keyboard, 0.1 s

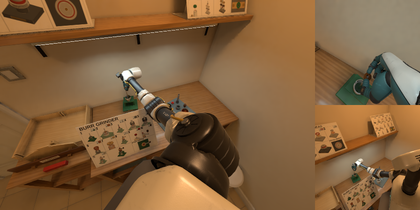R -263 561 666, -29 95 -15, -46 0 89, 6, tips 18 31 107, 18 61 108, 6 44 68, -10 41 61, -21 40 55. Base. Head -55 49. Camera 772, 0 75 66, 100 0 0

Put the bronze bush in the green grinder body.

> f1 x4
